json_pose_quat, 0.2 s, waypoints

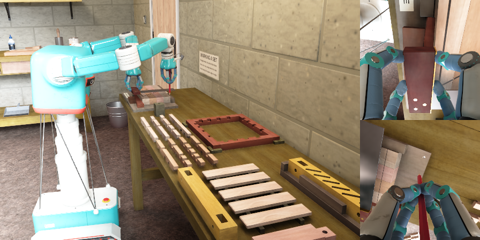R 557 -142 149, 9 17 -98, -31 -93 -19, 0, tips 0 -5 123, 6 0 123, 0 9 123, -7 0 122. L 377 20 86, -2 2 -100, 61 80 0, 50, tips 0 32 122, 33 0 122, 0 -32 122, -32 0 122. Base. Camera 319 -1863 508, 16 94 -31, 99 -17 -2
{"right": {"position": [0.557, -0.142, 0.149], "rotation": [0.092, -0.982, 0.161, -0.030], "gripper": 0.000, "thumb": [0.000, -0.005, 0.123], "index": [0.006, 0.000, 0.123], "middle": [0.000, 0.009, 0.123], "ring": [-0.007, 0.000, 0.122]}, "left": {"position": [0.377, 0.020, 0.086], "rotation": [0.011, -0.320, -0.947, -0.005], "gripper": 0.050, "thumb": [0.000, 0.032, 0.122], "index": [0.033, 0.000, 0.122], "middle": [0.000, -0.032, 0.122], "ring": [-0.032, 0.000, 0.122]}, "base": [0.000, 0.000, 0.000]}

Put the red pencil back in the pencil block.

{"right": {"position": [0.524, -0.190, 0.151], "rotation": [0.044, -0.970, 0.238, -0.030], "thumb": [0.003, 0.025, 0.096], "index": [-0.030, 0.003, 0.087], "middle": [0.004, -0.031, 0.082], "ring": [0.026, 0.003, 0.094]}, "left": {"position": [0.377, 0.020, 0.090], "rotation": [0.009, -0.320, -0.948, -0.005], "gripper": 0.035, "thumb": [0.000, 0.004, 0.108], "index": [-0.008, 0.002, 0.097], "middle": [0.003, 0.008, 0.099], "ring": [0.008, 0.003, 0.099]}}
